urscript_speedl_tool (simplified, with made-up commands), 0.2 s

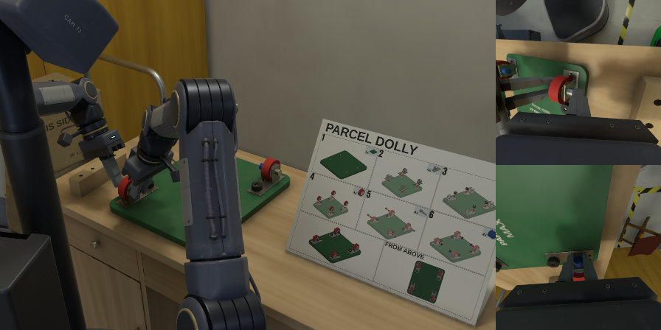R -266 737 1170, -36 90 26, -59 -1 -81, 16. L -322 738 1213, 35 90 -26, -72 44 53, 0. Base. Camera 1550, -1 50 87, 100 2 0

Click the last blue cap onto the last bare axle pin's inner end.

right: speedl(in_tool([-0.007, -0.002, 0.002, 0.00, 0.00, 0.00]), a=5)
right: rq_move(255)
left: speedl(in_tool([0.002, -0.006, 0.003, 0.00, 0.00, 0.00]), a=5)
left: rq_move(255)
set_base([0.000, 0.000, 0.00])
